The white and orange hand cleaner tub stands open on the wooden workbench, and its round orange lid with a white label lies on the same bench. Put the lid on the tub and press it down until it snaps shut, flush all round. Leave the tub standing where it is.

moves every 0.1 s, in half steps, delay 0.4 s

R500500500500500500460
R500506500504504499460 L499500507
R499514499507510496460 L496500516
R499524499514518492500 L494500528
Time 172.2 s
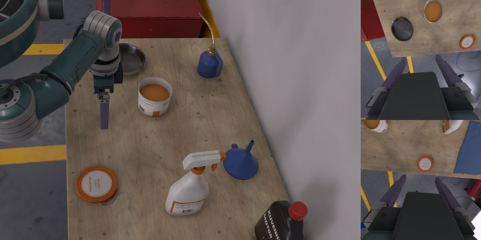C550 R484676392500600500522500402080e456622344 L474662474500600500522500402080e432618506

R497532497521524490460 L492500540
R497538497525528489460 L490500541
R497540497525530489460 L490500535
R497540497524532487460 L494500523
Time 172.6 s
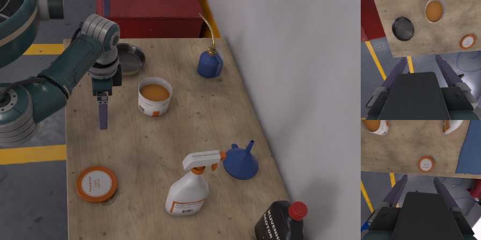C550 R484677392502600503517503402068e455623343 L474662476500600500522500402080e431618507

R499538496524530487464
R499538496524530487500
R499538496525530489500
R499538496525530489500
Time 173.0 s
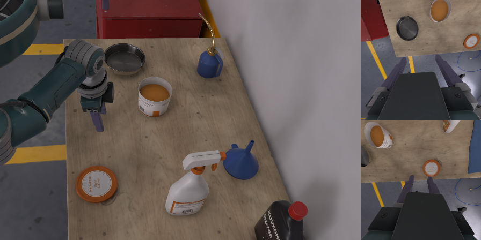C550 R483685391512598518499518402032e448627334 L472662483500600500522500402080e428619511

R500538494525530486500
R500536494525530486500
R499534493524530487500
R499532493525530489500
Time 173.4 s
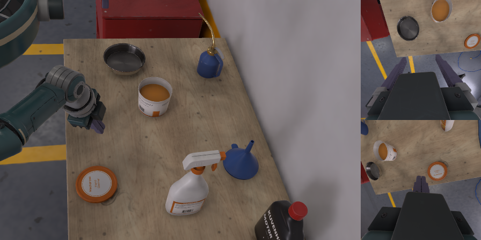C550 R483692390524592530482535408000e440630327 L472662484500600500522500402080e427619512

R500530494525530489500
R499524496521526490500
R500516497514518492500
R500510497508512494500
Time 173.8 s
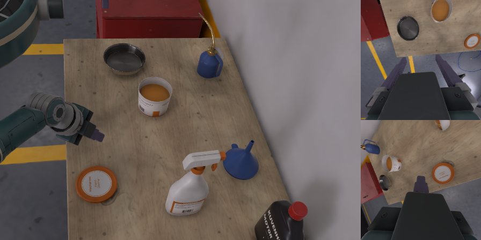C550 R483699389539584538468551420000e432631322 L472662484500600500522500402080e427619512

R500508500507508496500
R499508504508508497500e490516499
R500508503510508496500e482526499
R500510500508508497500e475532497
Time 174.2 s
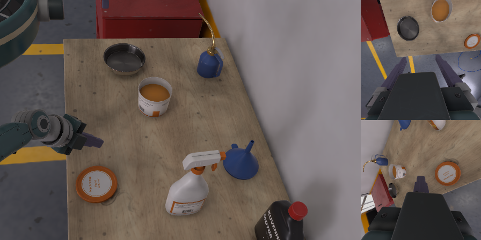C550 R483703389550576542460563433000e428633320 L472662484500600500522500402080e427619512

R500510511508506494500e470546501
R499512516510504496500e459562507
R499516496507510496500e439566507
R500518475506514497500e434554507
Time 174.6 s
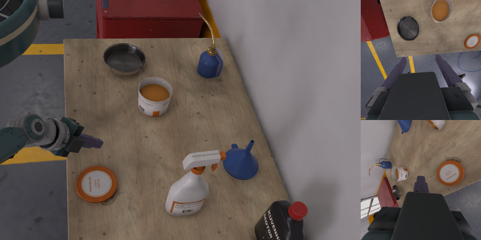C550 R483705389554573543459567438000e426636320 L472662484500600500522500402080e427619512

R500518477504514496500e445544510
R500516489507512496500e456538513
R500520494508512494500e448548521
R497536489516520493500e418572545
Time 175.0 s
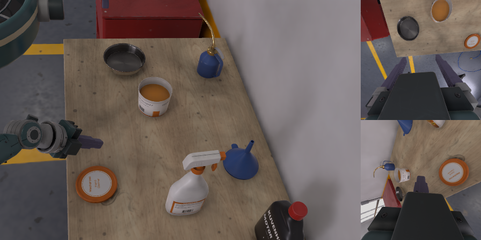C550 R482707390558568544457572445000e418646321 L472662484500600500522500402080e427619512

R496550487521526490500e398584568
R493556484524532487500e401574582
R494548486523530489500e424556576
R496536490517524492500e449536559
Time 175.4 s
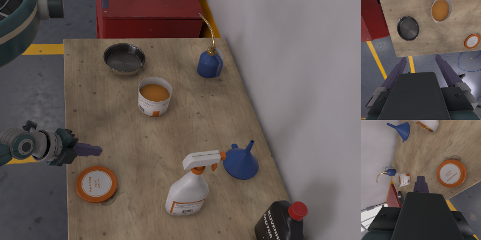C550 R482710387563565542455575451000e408654323 L472662484500600500522500402080e427619512

R499522493511516494500e472522540
R500510497e486510520
R499504499501502499500
R500500500
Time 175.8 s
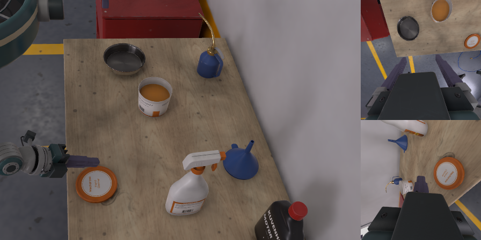C550 R481721384576553538454585474000e391668337 L472662484500600500522500402080e427619512

hold
hold
hold
R500502500 L500504500
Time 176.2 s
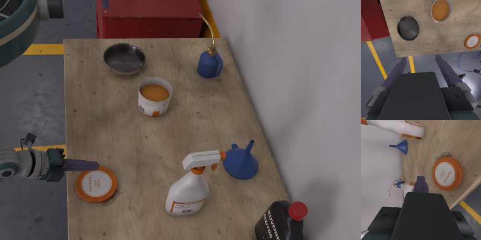C550 R481723383579550536454586479000e387671342 L472662484500600500522500402080e427619512

R500514500e500514500 L500516500e499512501
R500532500e500532500 L500532500e499530501
R500550500e501546501 L499548501e500546500
R500554500e503548503 L500554500e499552501
R500554500e503546503 L500554500e499550501
R500544500e500544500 L500544500e500544500
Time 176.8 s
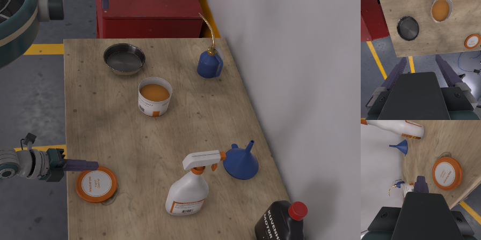C550 R481724384579550536454586479000e387671342 L472663484500600500522500402080e427620512

R500528500e496538496 L500528500e501534499
hold
hold
hold
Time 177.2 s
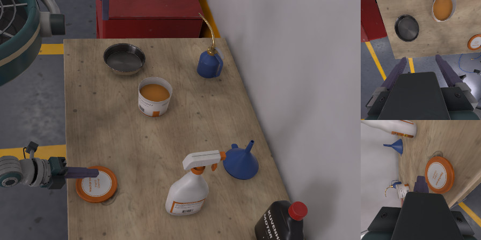C550 R481734384579550536454586479000e388680343 L472673484500600500522500402080e427629512

hold
hold
R503512500501500499500
R503522500
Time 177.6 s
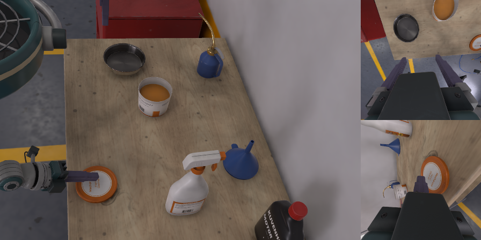C550 R481737383579550536454586479000e387685342 L472677484500600500522500402080e427633512

R503526500
R501522501
R501518501
R499516499
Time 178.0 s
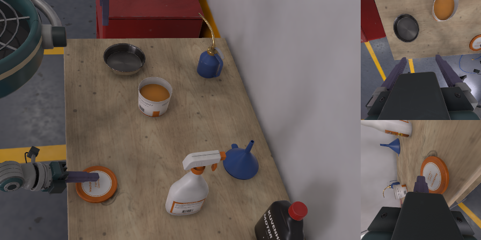C550 R481738384579550536455587479000e387685342 L472677484500600500522500402080e427633512

R484508496
R469506492
R449506489
R439506487
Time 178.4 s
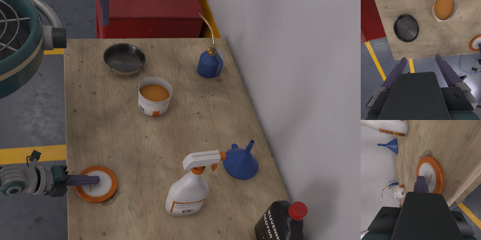C550 R482743384579549536455587480000e389687343 L472677484500600500522500402080e427633512

R442506487
R452506489
R470504493
hold
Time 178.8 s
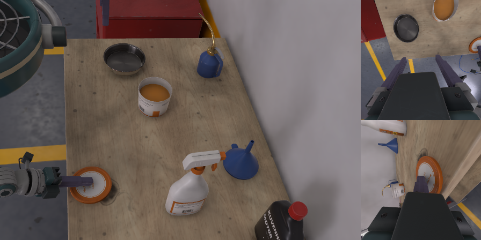C550 R476743382580548536456588480000e385685343 L472677484500600500522500402080e427633512

hold
hold
R493484499503500497500
R487466496506500489530
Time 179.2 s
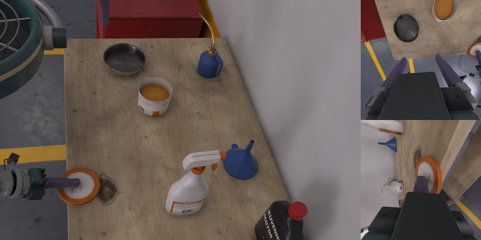C550 R469743381579549536456587480000e379682342 L472677484500600500522500402080e427633512

R473466487510500479500
R460480477513500473500e489476480
R443492472514500469500e503478475
R438496466513502467500e513488479
R443504469514502469500e520508494
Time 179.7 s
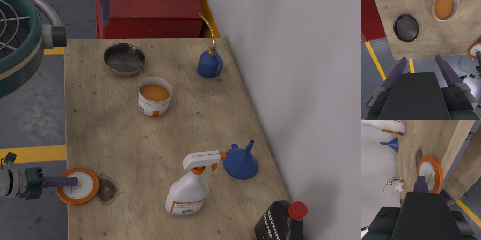C550 R467740380581546537458589481000e377680341 L472677484500600500522500402080e427633512

R456512476513500470500e531530511
R475528486513500473500e542550531
R486538494511500477500e554562548
R496540499510500482500e558562558
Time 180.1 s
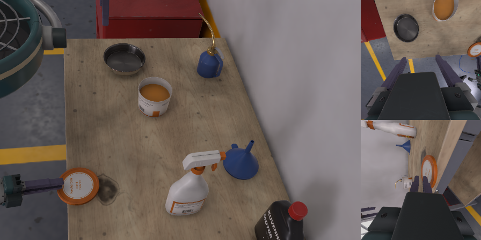C550 R457737375588526540476596489015e376676337 L472677484500600500522500402080e427633512

R499532501506500486500e558552561
R500518500503500492500
hold
hold
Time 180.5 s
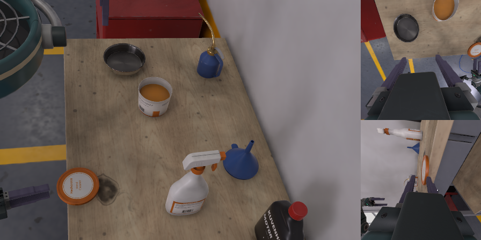C550 R451742372591507541494600498030e384684342 L472677484500600500522500402080e427633512

R500502500
hold
hold
R510500504
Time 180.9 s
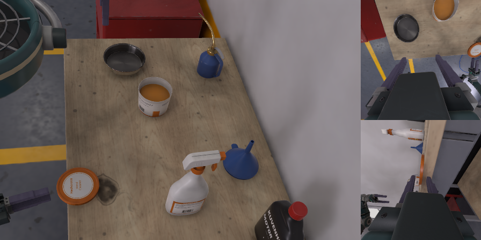C550 R451746372591499541501600501030e392691351 L472677484500600500522500402080e427633512

R521500510
R531500514
R533500516e518500493
R527500513e520500492
R520500508
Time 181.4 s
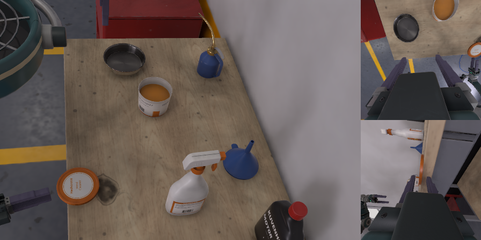C550 R452746372591499541500600501030e392691351 L472677484500600500522500402080e427633512

R510502504
hold
hold
R500500500500500500470
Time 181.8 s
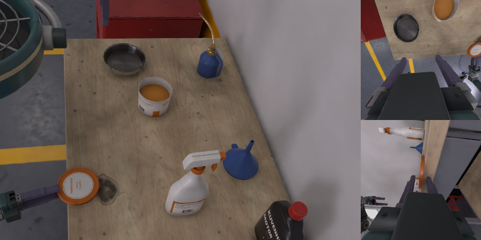C550 R458746375591499541501600501030e395692350 L472677484500600500522500402080e427633512

hold
hold
hold
hold
hold
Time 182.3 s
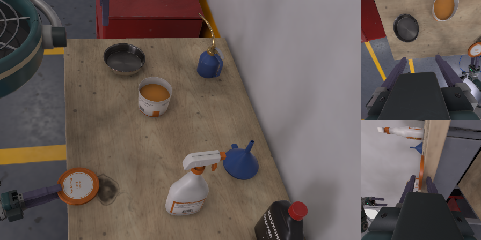C550 R458746375591499541500600500030e396692350 L472677484500600500522500402080e427633512

hold
hold
R501482501
R507462510
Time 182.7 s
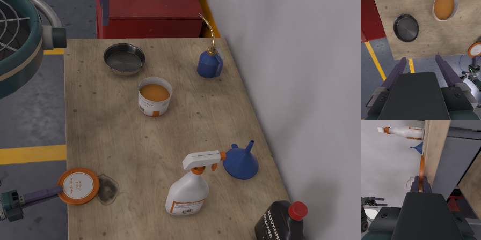C550 R459746375591499541501600501009e396692350 L472677484500600500522500402080e427633512

R524444533499492501500
R541440561499484501500
R552440581497480503500
R558442589497478503500
R561444592496476504500
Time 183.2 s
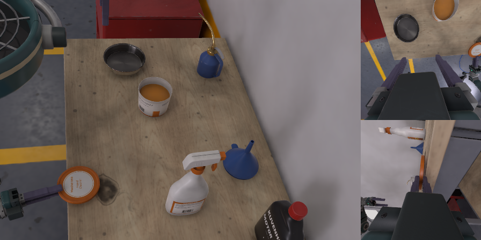C550 R459743376591500541500600500009e394689346 L472677484500600500522500402080e427633512

R561446592496476504500
R561446592496478504500
R561446589496478504500
R562446590496476504500
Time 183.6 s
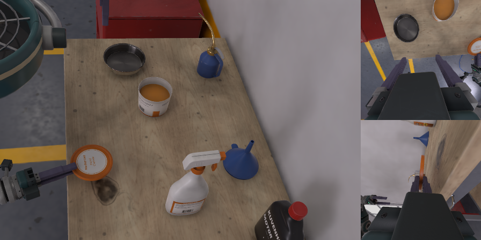C550 R468732390586503551498600498009e395684338 L472677484500600500522500402080e427633512

R562452590496476504500
R565462596497476506500
R567474598496478507500
R568486599494478506500
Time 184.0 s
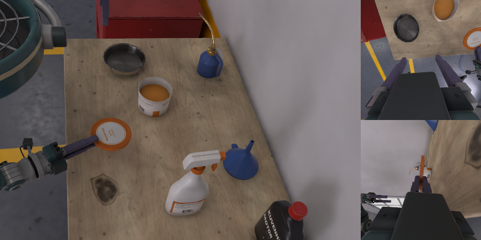C550 R480722407577506563496600495009e402685337 L472677484500600500522500402080e427633512

R569496600494478506500
R571502599497478506500
R571502596497478506500
R557500574496482504500
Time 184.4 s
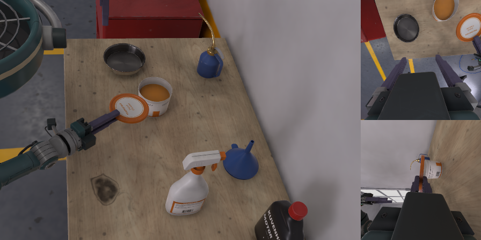C550 R492714425566510574494599492009e417687343 L472677484500600500522500402080e427633512

R540500551494488503500
R523500528496494501500
R514500517
hold
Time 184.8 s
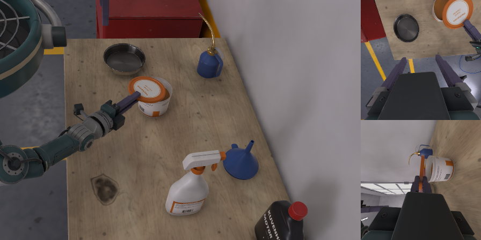C550 R504714444554514583492599489009e441681356 L472677484500600500522500402080e427633512

R504500504
R503498503500498500500
hold
hold
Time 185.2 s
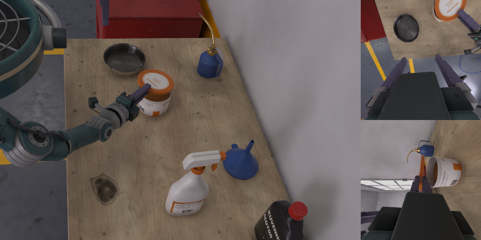C550 R510714452549517586492599486009e449675365 L472677484500600500522500402080e427633512

hold
R501508501
R503516503499502501500
R504522504
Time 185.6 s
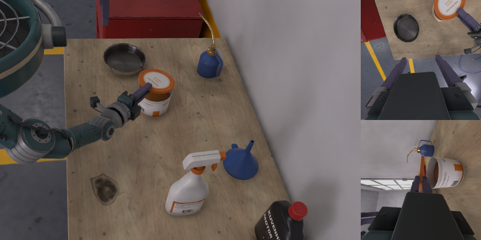C550 R511714452548517586492599485009e450675366 L472677484500600500522500402080e427633512

R504524504
R503522503
R500516503
R499512501
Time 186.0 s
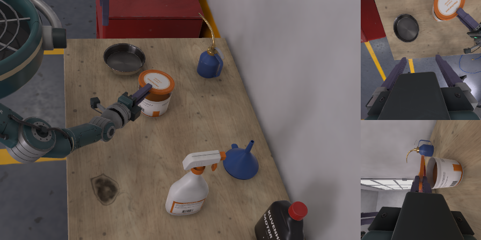C550 R511715453548517586491599485009e450675367 L472677484500600500522500402080e427633512

R499508499
R497504494
R496502493500500500510
R497500492500500500507
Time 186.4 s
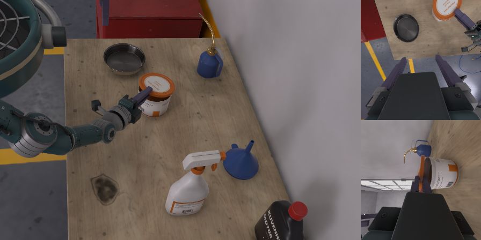C550 R511719453549518586491598485009e450676371 L472677484500600500522500402080e427633512

hold
hold
hold
hold
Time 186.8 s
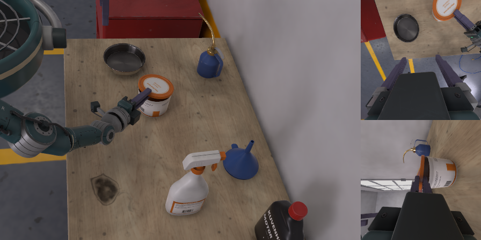C550 R511720453549518586491598485009e449676371 L472677484500600500522500402080e427633512

hold
hold
R497500494
R493500487
R489500480
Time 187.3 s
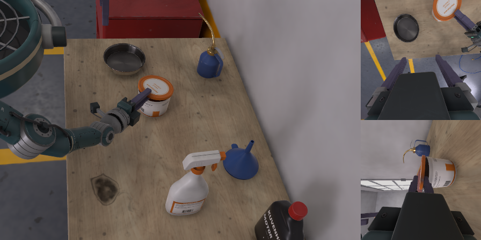C550 R511720452549518585491598485016e449676370 L472677484500600500522500402080e427633512

R487500479
R487500479
R489498480500500500485
R493488487492500503500
R497478494483498508500
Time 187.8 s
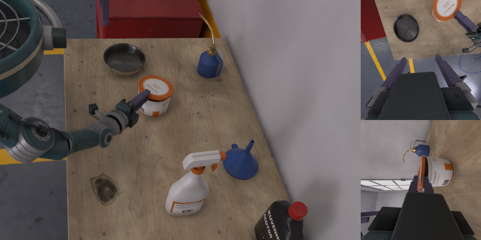C550 R510720450549518585491598485016e449677367 L472677484500600500522500402080e427633512

R504474507475498514500
R510478518470498516500
R517490537469500517500
R523502548469500517500
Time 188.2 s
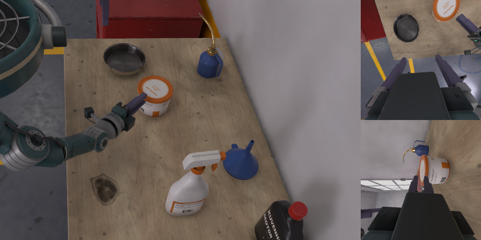C550 R508720446549518585491598484016e447676361 L472677484500600500522500402080e427633512

R521508544477500514500
R518504530483500508500
R510506521489500508500
R510504521490500507500
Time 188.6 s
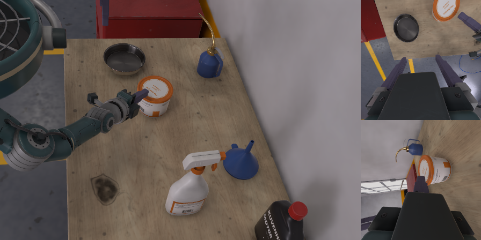C550 R509716449545539580481592465000e453669360 L472677484500600500522500402080e427633512

R504508524490498507500e514444565
R510506521490500504500e510436581
R516500516490500504500e501442581
R523496511490502501500e494464568
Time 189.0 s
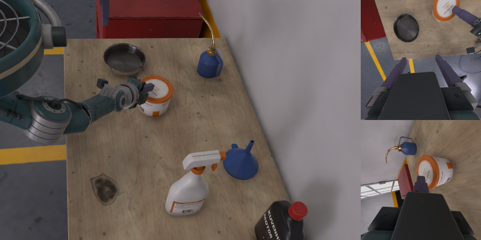C550 R512717456541553574474585454000e459659372 L472677484500600500522500402080e427633512

R511500514490500504500e490488547
R507504518492500506500e487504538
R507504513493502504500e490508524
Re496506513
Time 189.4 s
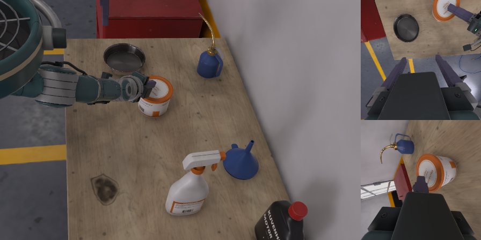C550 R515718461539558571471581449000e462648386 L472677484500600500522500402080e427633512

R501502499499502501500
hold
R500500500
hold
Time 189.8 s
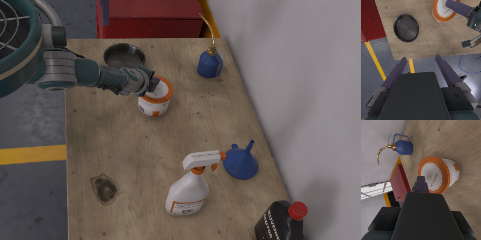C550 R516718463538563568470578445000e460647394 L472677484500600500522500402080e427633512

hold
R500508500
R500516500
R500522500
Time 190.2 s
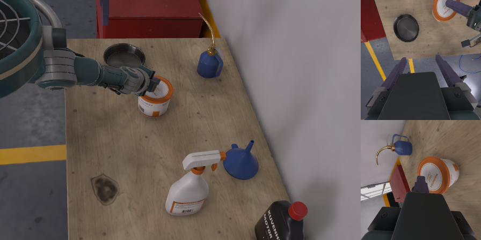C550 R517718463538564567469577444000e459647394 L472677484500600500522500402080e427633512

R499522499
R499518499
R500516497
R499516496
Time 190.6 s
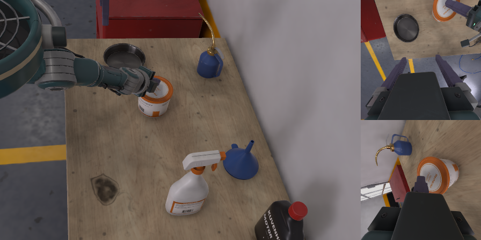C550 R517719463538564567469577444000e459649394 L472677484500600500522500402080e427633512

R497520494
R497522494
R497522494
R496522493
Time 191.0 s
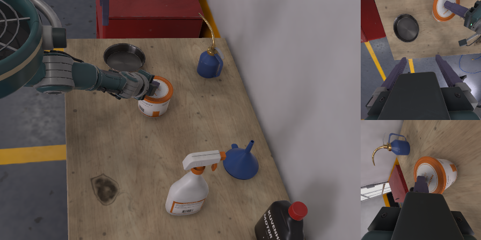C550 R517722463538564567469577444000e458653395 L472677484500600500522500402080e427633512

hold
hold
hold
R497502497
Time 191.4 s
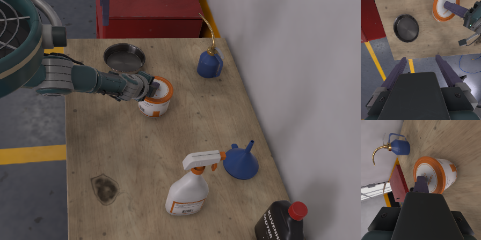C550 R517723463538563568469578445000e458654395 L472677484500600500522500402080e427633512

R499482499496502501540
R499454496496500501540
R497430492497500500540
R489424475499500499540
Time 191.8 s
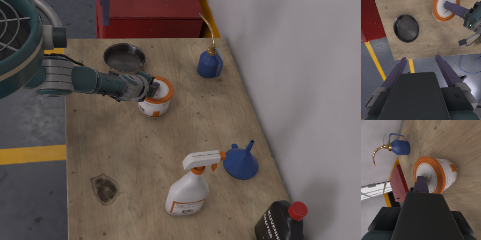C550 R517723463538563568469578445000e458654394 L472677484500600500522500402080e427633512

R476432459500500500540
R477452463500500500540
R486476483501498501540
R494494497500498500540
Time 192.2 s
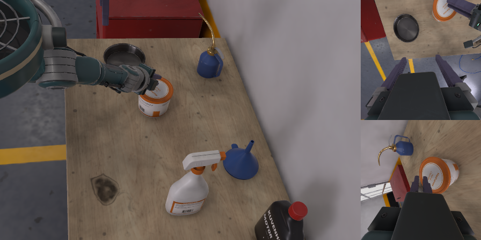C550 R517716462538564567469577444010e461645392 L472677484500600500522500402080e427633512

R500500500500500500534
hold
hold
hold
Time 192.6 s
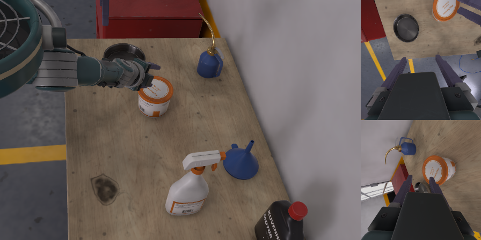C550 R513706457538564567469577444051e463634381 L472677484500600500522500402080e427633512

hold
R499496499 L500496500
R499484499e500482500 L500482500e500482500
R500466500e500464500 L500464500e500464500
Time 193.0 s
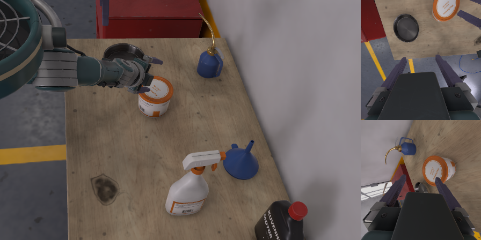C550 R513706456538564567469577444080e463634381 L472677484500600500522500402080e427633512

R501450501e500450503 L501450501e500448500
R500446500e499446501 L500446500e500448500
R500500500e500500500 L500500500e500498500
Le499522501
hold
